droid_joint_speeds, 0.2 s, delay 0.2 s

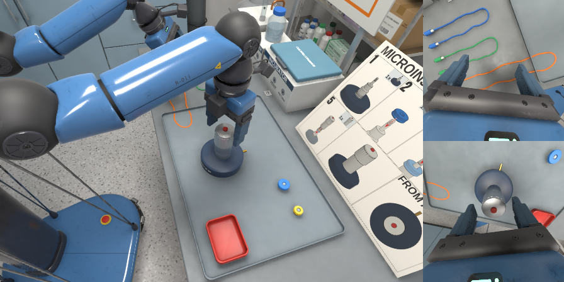R joints -31 39 61 0 -100 167, 572 86 129, 0 0 -100, 69 -72 0, 72. L joints 26 -8 120 8 -83 138, 454 368 116, 49 9 -87, -22 -95 -23, 94. Torso joints 785. Camera 521 -291 564, 4 62 -79, 100 -1 4

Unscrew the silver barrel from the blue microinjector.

[-0.02, -0.02, -0.11, -0.03, 0.14, 0.01, 0.24, 0.00, 0.00, 0.00, 0.00, 0.00, 0.00, 0.00, 0.000]
